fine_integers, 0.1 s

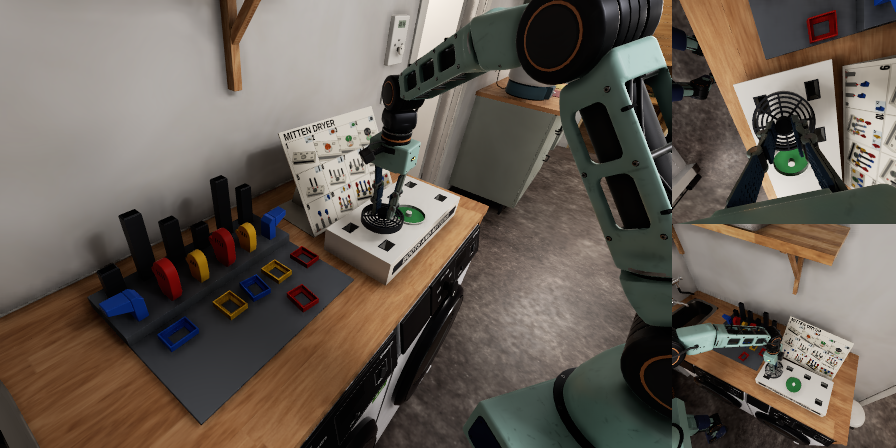R 577 89 158, 4 -5 -100, 81 59 0, 26. Base. Camera -52 450 604, 76 -29 -58, -29 -95 9
57686,8922,15804,13982,27433,-456,2623,0,0,0

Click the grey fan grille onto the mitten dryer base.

60366,4188,16604,14019,27212,-579,0,-7,-6,0
